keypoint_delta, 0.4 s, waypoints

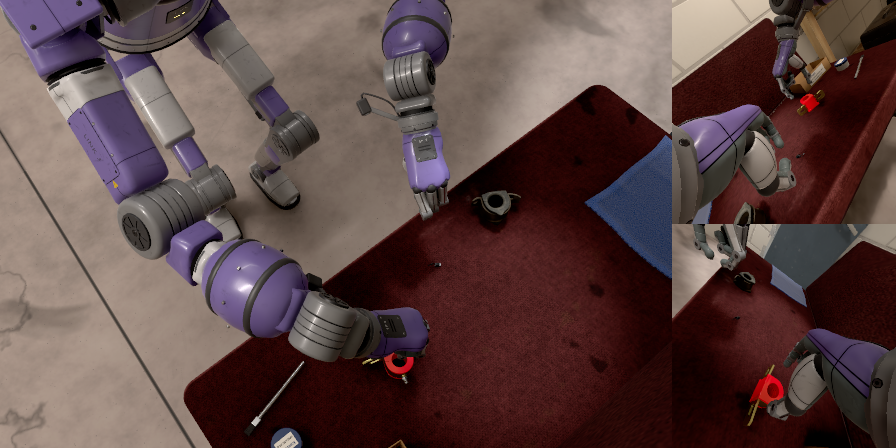R 42 900 248, 2 100 -8, 96 0 28, 39, tips 15 10 125, 15 84 126, 6 43 74, -10 40 66. L 97 892 486, 11 96 -25, -15 26 95, 9, tips 17 -30 106, 18 -64 108, 6 -43 74, -10 -40 66. Camera 986, -5 89 46, 100 6 0

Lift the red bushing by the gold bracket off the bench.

R500543496499500502499500502t500499500i500500500m500500500r500500500 L529531429481502548480513537t500500500i500500500m500499500r500500499
